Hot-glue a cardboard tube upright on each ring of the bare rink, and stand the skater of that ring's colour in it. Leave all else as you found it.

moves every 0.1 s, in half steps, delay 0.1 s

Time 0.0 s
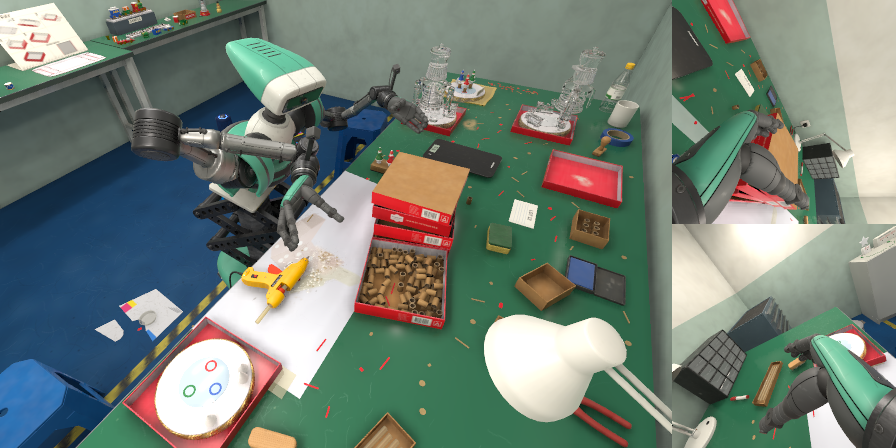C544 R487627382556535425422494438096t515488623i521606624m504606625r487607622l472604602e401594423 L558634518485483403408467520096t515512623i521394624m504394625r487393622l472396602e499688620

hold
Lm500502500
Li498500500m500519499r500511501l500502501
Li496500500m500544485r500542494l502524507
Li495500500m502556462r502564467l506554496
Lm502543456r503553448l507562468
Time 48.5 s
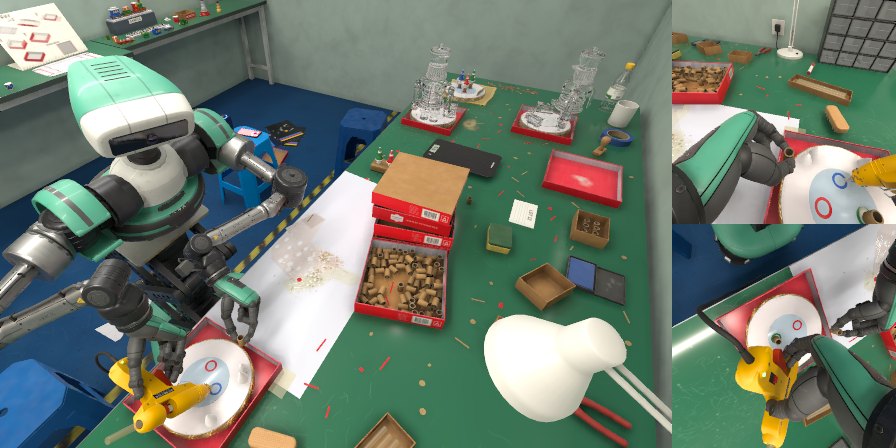C544 R413661317505567426526571566061t515510625i524589626m506583625r490543556l478542550e331638324 L443679349496576435400500506003t516465624i516440625m507455563r490457556l478458551e463655453

Rt505545487i498470496m500481495
Ri498469496m500480494
Rm500479494r500501499
Rt504543487
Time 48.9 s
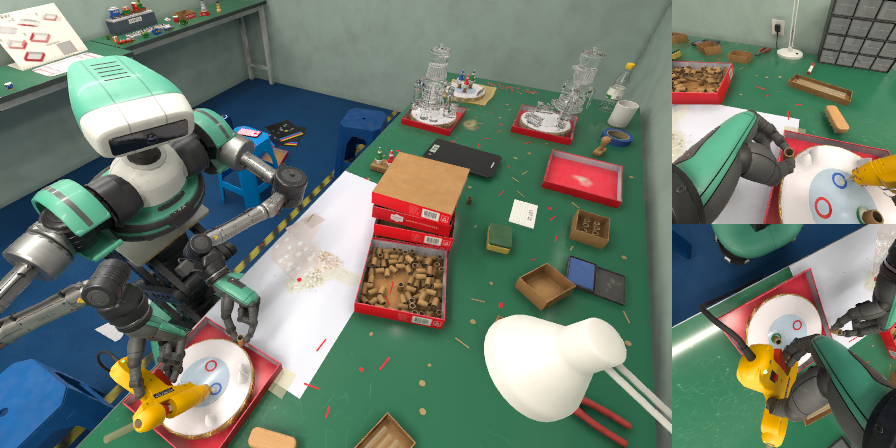C544 R413661317505567426526571566058t516513624i524588626m506583626r490542557l479542551e331638324 L443679349496576435400500506003t516465624i516440625m507455563r490457556l478458551e463655453

hold
hold
hold
hold
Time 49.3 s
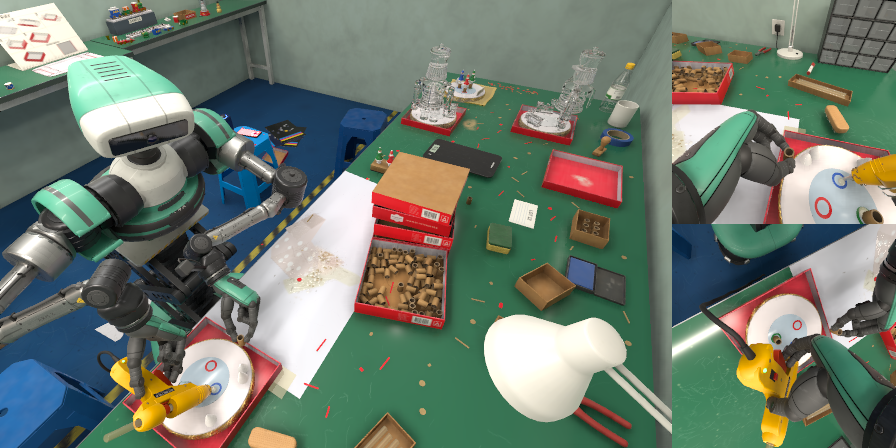C544 R413661317505567426526571566057t516513624i524587626m507583626r490543556l479542551e331638324 L443679349496576435400500506003t516465624i516440625m507455563r490457556l478458551e463655453

hold
hold
hold
hold
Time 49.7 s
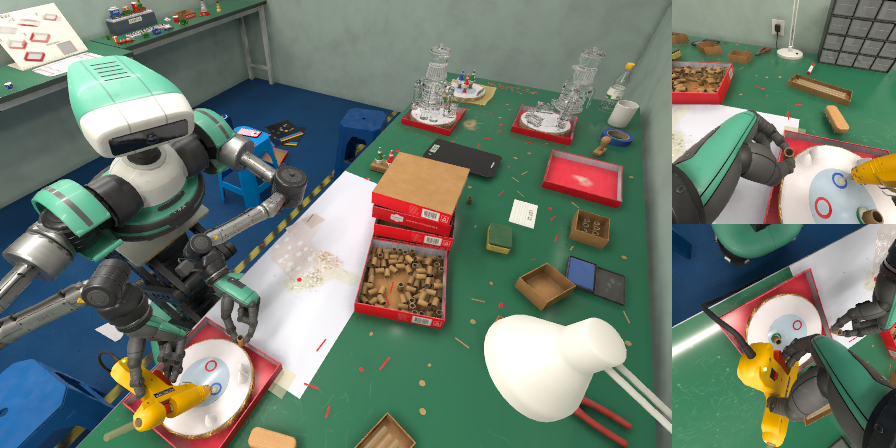C544 R413661317505567426526571566056t516514624i524587626m507583626r490543556l479542551e331638324 L443679349496576435400500506003t516465624i516440625m507455563r490457556l478458551e463655453

hold
hold
Rt503538489i498475497m499482495l500500499
R498494500t502530493i498480498m500486496 L496498498t500489497
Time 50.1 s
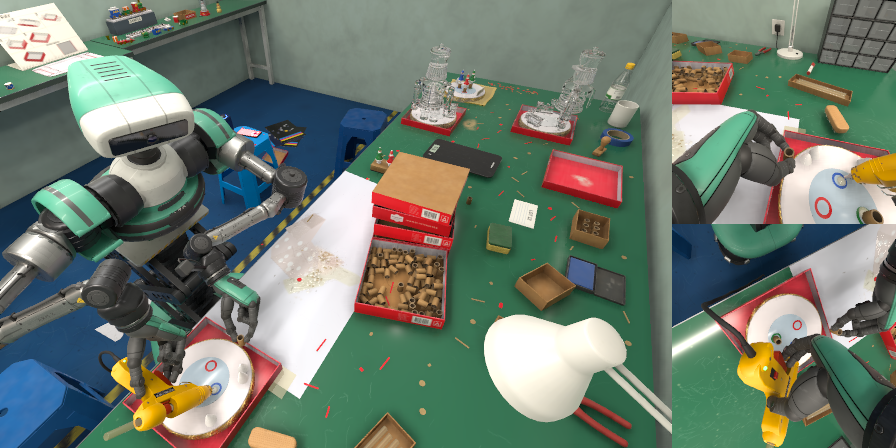C544 R413661317505567426526571566055t516514624i524586626m507583626r490543556l479542551e331638324 L443679349496576435400500506003t516465624i516440625m507455563r490457556l478458551e463655453

R498482496t502524495i498483498m500489497 L482494484502500502500
R495468491t502520497i498485499m500490498 L466490468504500504500
R486460483t501517497i498486499 L457488455506500503500e468478445
R473458477t501516498i498486500m500491498 L456490447504500504500e467456441
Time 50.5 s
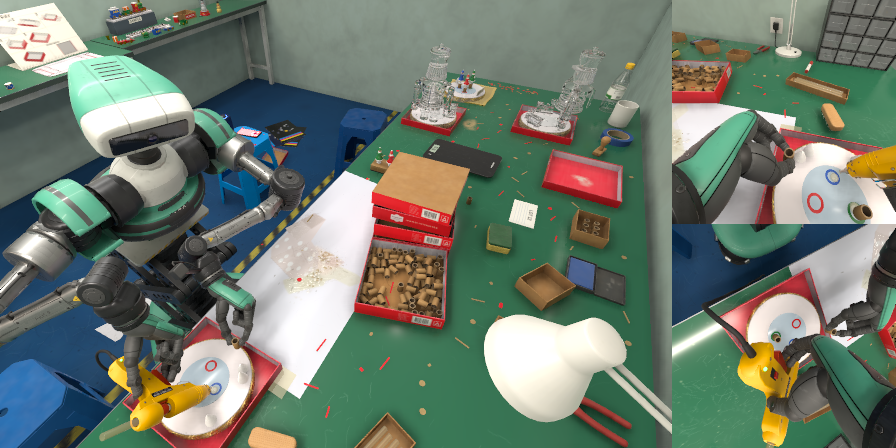C544 R412657315505567426526571566057t516513624i524588626m506583626r490543556l478542550e331637324 L438678345495578437400498506003t515465624i516440625m507455563r490457556l478458551e459653446

R458458469t501515498i499487499m500493498 L463496440e466444446
R445464462t501515498 L473502439e462458450
R439470459t501515498i499487499m500494498 L480514446e461484460
R441474460t501515499 L485526457502502500500t502489497i501511497
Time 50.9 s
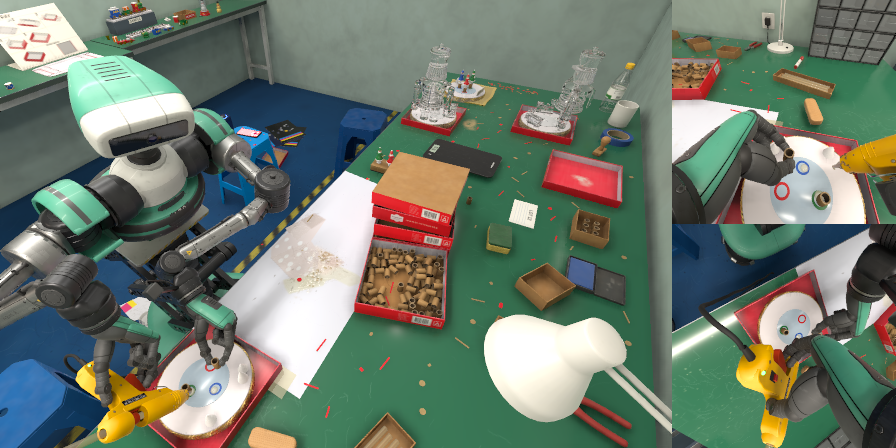C544 R403650308505567426526570566060t516511624i523588625m506583625r490543556l478542550e323635326 L431678333494579438400497505003t515465624i516440625m507455563r490457556l478458551e451645436

R454476469t501514499m500495499 L491534475
R465482480498500502500i499487500 L497538490500500500500
R483490490 L500524500
R494494497 L500508502
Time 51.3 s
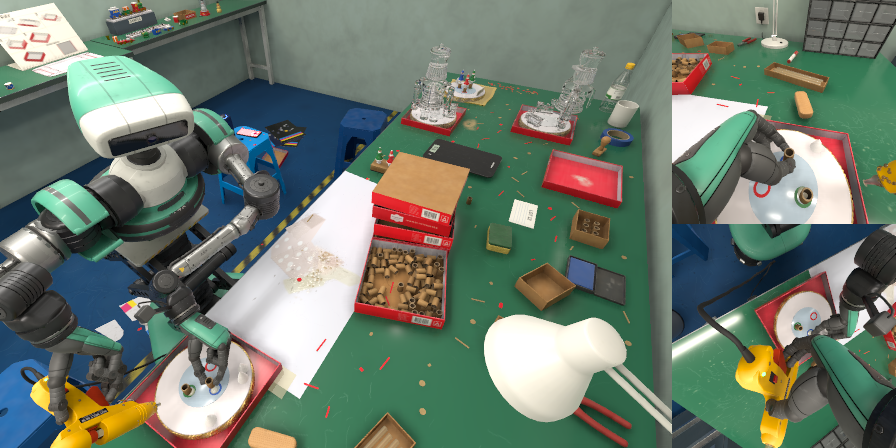C544 R394646302505567426525571566061t516510624i523589625m506583625r490543556l478542550e317633329 L430685328494579439400497506003t515465624i516440625m507455563r490457556l478458551e448648434

hold
Rt500514499
Rm500496499
hold
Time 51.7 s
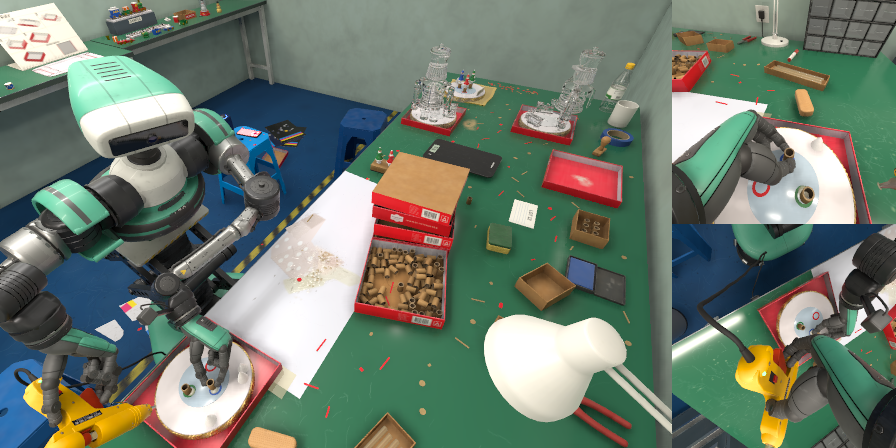C544 R394646302504567426525571566061t516510624i523589625m506583625r490543556l478542550e317633329 L430685328494579439400497506003t515465624i516440625m507455563r490457556l478458551e448648434

L500500500498500500500
L502504502496500500500
L504508502496500500500
L504510502
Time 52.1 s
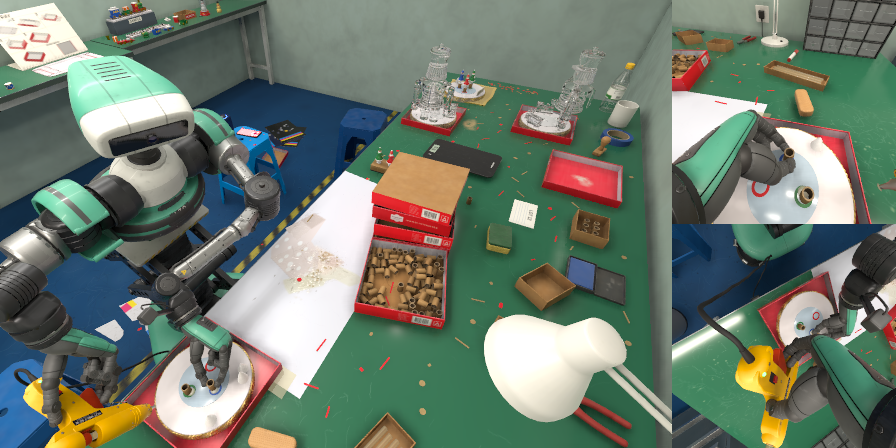C544 R394646302504567426525571566061t515510624i523589625m506583625r490543556l478542550e317633329 L430686328494578438400497506003t515465624i516440625m507455563r490457556l478458551e448649434

L502510500
L500508500
hold
L500502502
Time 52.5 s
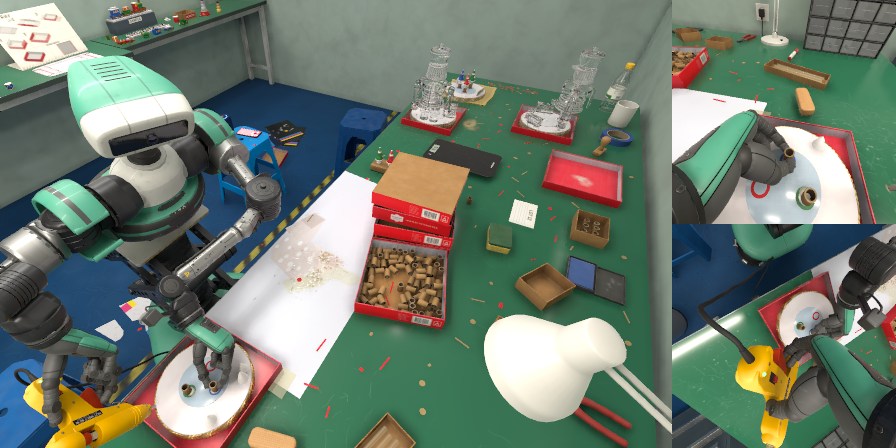C544 R394646302504567426525571566061t515510624i523589625m506583625r490543556l478542550e317633329 L430688328494578437400497506003t515465624i516440625m507455563r490457556l478458551e448650434

hold
hold
hold
L500502500
hold
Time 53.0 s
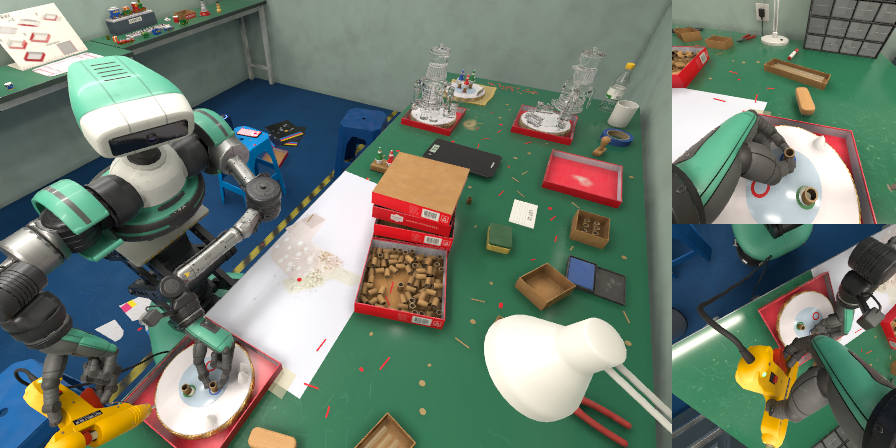C544 R394646302504567426525571566061t515510624i523589625m506583625r490543556l478542550e317633329 L431688328494578437400497506003t516466624i516440625m507455563r490457556l478458551e448650435

hold
hold
Lt500489496
hold
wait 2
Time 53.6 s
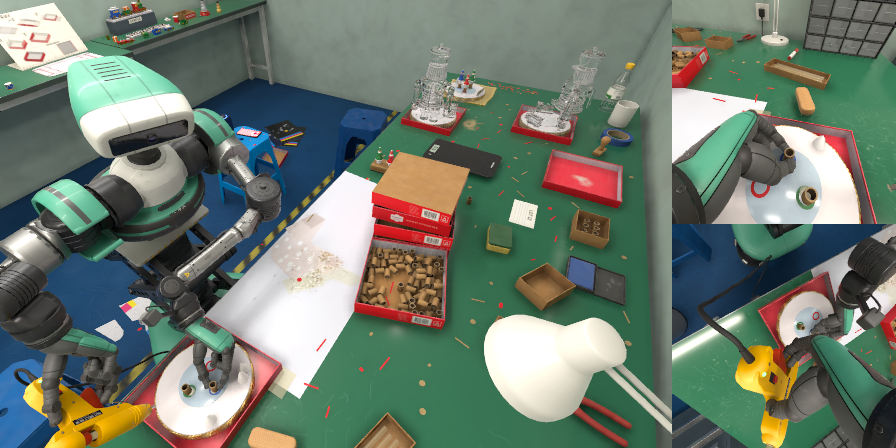C544 R394646302504567426525571566061t515510624i523589625m506583625r490543556l478542550e317633329 L431688328494578437400497506003t516466624i516440625m507455563r490457556l478458551e448650435

hold
L500500500t500492498i501508498
Lt500498499i500502499
Lt500501500i500499500
Lt500501500i500498500
Lt500501500i500498500
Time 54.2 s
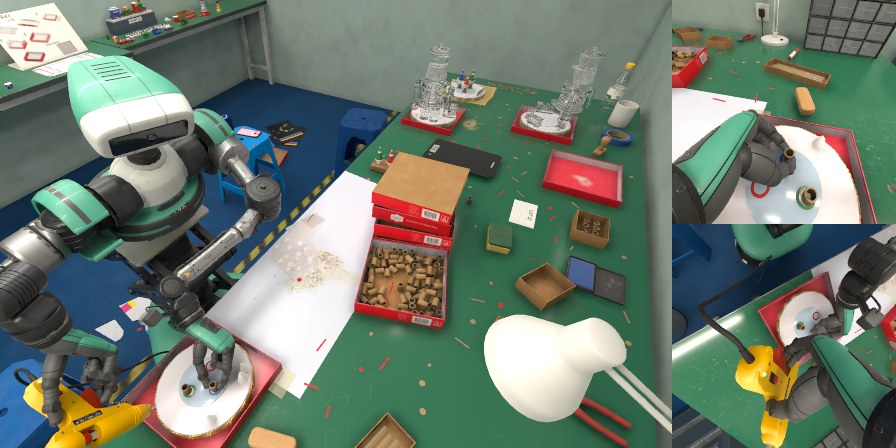C544 R394646302504567426525571566061t515510624i523589625m506583625r490543556l478542550e317633329 L431688328494578437400497506006t516467624i516438625m507455563r490457556l478458551e448650434

Lt500502500i500498500
L498498502t500506500i500495500m500500502r500501502l500501501
Lt500506500m500501505r500501504l500502504
Lm500503506l500501503
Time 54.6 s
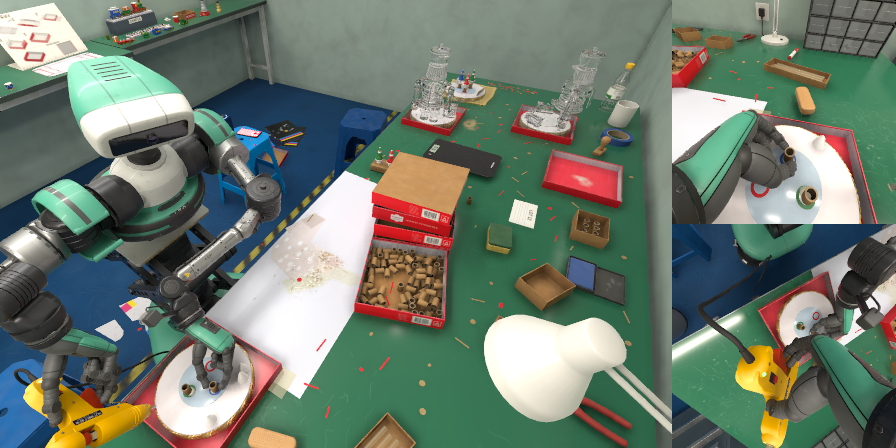C544 R394646302504567426525571566061t515510624i523589625m506583625r490543556l478542550e317633329 L430689328494578437400497506012t515472624i516434625m507455565r490458558l478459552e448650435

Li500498500m500501508r500501506l501501505
Lt500501500l500500503
Lr500501505l500500503
Lm500500502r500500502l500500502
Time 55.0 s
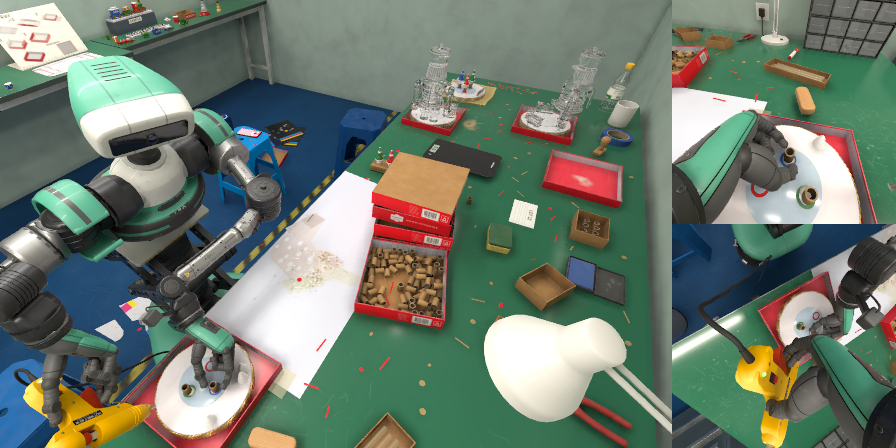C544 R394646302504567426525571566061t515510624i523589625m506583625r490543556l478542550e317633329 L430688328494578437400497506015t515474624i516432625m507457572r490460564l478460557e448650435

Lm500500502r500500502
hold
Ll500500501
hold
L500494500t500498500i500502500l501501501
L500470500t500497500i500503500
L504446504t500492499i500507499m500500498r500500498l501500498
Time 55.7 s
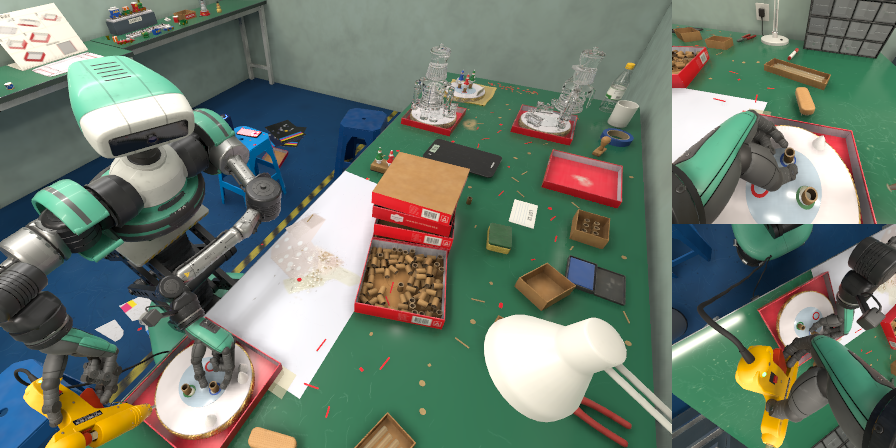C544 R394646302504567426525571566061t515510624i523589625m506583625r490543556l478542550e317633329 L431686328494578437400497506013t515473624i516433625m507457574r490460566l479461559e448649434

L522436518498494500500t500499500i500501500m499500500r499500500l500500501
L548442533500488500500t500495499i500505499m500500499r500500499l500500499e531474521
L572464546500482500500t499504501i499497501m500500501r500500501l500500501e540482534
L587486554500478500500r500500501e543492541
